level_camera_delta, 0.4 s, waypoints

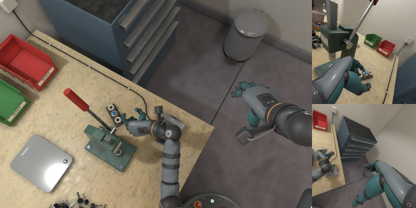R 225 646 225, 0 100 0, -24 0 97, 96, tips 15 -12 123, 21 106 124, 4 106 125, -13 107 122, -28 104 102. L -107 1000 351, -33 57 75, 91 -1 41, 23, tips 15 -20 124, 15 -73 126, 6 -44 75, -10 -40 66, -21 -39 60. Camera 1128, 0 93 36, 100 0 0

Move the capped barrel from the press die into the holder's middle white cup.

R500500500500500500500 L525484508500500500499t500500500i500499500m500500500r500500500l500500499
